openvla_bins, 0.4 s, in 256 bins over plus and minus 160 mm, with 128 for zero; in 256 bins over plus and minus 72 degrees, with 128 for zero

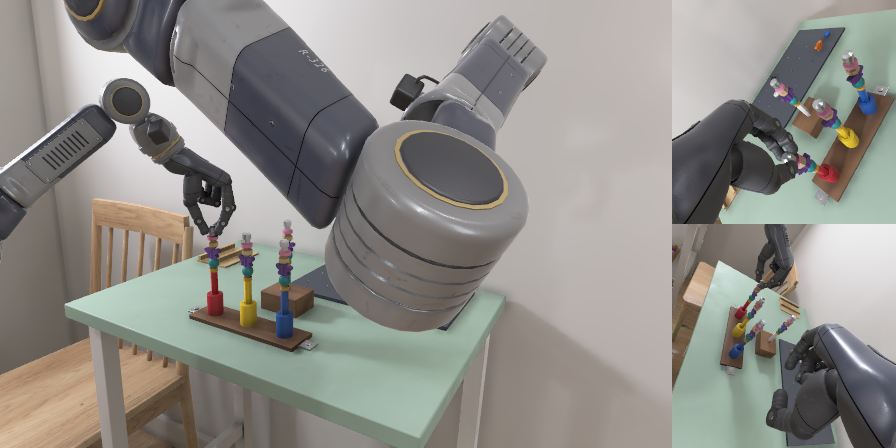R 57 -16 643, -13 91 38, -63 -38 68, 14, tips 17 27 106, 17 67 108, 6 44 74, -10 40 66, -21 39 59. L -212 4 829, -1 96 27, -87 13 -48, 5, tips 15 -37 124, 24 -57 126, 6 -57 125, -10 -40 59, -21 -40 53. Base. Camera 391, 2 -97 -26

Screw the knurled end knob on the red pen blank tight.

128 128 128 128 128 128 37 128 128 128 128 128 128 128 128 128 128 128 128 128 128 128 128 127 129 125 203 148 0 128 128 128 128 129 127 128 128 127 128 127 127 128 128 127 128 128 128
